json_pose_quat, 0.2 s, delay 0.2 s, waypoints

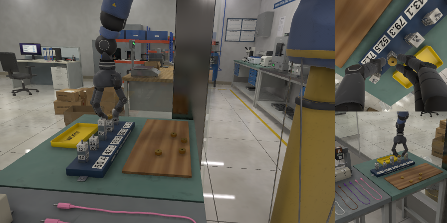R -187 -967 103, 0 0 -100, 48 -88 0, 27, tips 0 -25 177, 15 25 178, -15 24 178. Base. Camera 629 -837 373, -94 12 -31, 12 99 3
{"arm": {"position": [-0.187, -0.967, 0.103], "rotation": [0.002, 0.969, 0.248, 0.001], "gripper": 0.027, "thumb": [0.000, -0.025, 0.177], "index": [0.015, 0.025, 0.178], "middle": [-0.015, 0.024, 0.178]}, "base": [0.000, 0.000, 0.000]}

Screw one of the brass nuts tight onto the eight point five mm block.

{"arm": {"position": [-0.188, -0.967, 0.105], "rotation": [0.001, 0.935, 0.356, 0.002], "gripper": 0.026, "middle": [-0.015, 0.023, 0.178]}, "base": [0.000, 0.000, 0.001]}
